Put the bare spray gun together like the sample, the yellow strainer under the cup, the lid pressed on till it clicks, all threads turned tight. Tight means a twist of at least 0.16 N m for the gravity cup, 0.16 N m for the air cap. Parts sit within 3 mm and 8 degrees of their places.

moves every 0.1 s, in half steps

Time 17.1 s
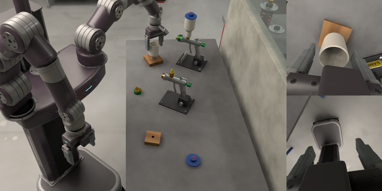C545 R444736411500600500437500422094e418615425 L516770619499600499586501551082e488662578

L498532498
L498524498
L498516500
hold
hold
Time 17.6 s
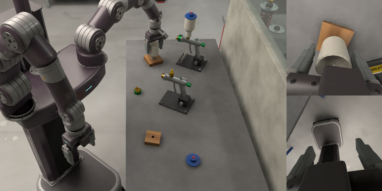C545 R444736411500600500437500422094e418615425 L516775619500600500586501551082e488667579

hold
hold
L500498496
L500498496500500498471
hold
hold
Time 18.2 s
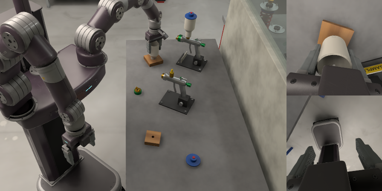C545 R444736411500600500437500422094e418615425 L516775619501600500586500551060e488667579

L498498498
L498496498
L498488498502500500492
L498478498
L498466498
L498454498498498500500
